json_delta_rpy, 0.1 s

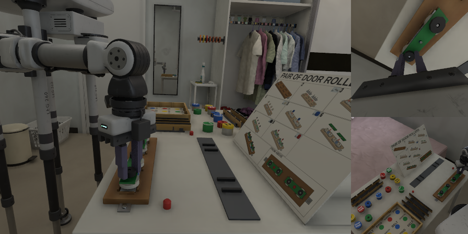R 615 -433 56, 0 0 -100, 39 92 0, 26. Base. Camera 792 -794 274, -22 94 -25, 97 23 4

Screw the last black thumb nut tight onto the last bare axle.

{"arm": {"grip": 0.00}}
